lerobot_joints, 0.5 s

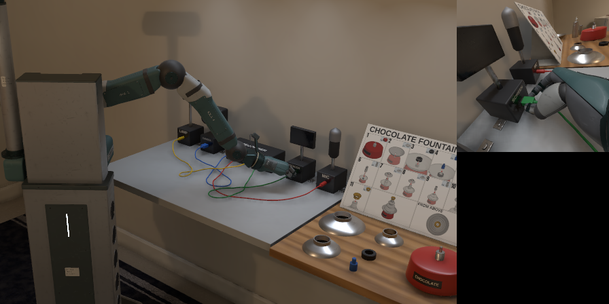R joints 83 63 85 -30 66, 181 -736 41, 62 -53 -59, -65 -76 0, 5, tips 12 34 123, 15 62 126, 7 45 63. Torso joints 602. Base. Camera -1898 -508 946, 93 0 -37, 0 -100 1
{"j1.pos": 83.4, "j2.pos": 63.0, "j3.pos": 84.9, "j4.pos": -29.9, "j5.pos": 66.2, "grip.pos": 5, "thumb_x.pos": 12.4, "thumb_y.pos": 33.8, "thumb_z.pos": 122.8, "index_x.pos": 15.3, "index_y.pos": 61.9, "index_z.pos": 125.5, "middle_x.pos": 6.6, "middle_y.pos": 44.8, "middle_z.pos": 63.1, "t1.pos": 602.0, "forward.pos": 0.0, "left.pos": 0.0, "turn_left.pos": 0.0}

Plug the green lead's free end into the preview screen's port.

{"j1.pos": 82.5, "j2.pos": 63.8, "j3.pos": 83.0, "j4.pos": -28.8, "j5.pos": 65.7, "grip.pos": 0, "thumb_x.pos": 19.1, "thumb_y.pos": 61.1, "thumb_z.pos": 110.8, "index_x.pos": 21.6, "index_y.pos": 29.8, "index_z.pos": 111.0, "middle_x.pos": 6.5, "middle_y.pos": 44.9, "middle_z.pos": 63.1, "t1.pos": 602.0, "forward.pos": 0.0, "left.pos": 0.0, "turn_left.pos": 0.0}
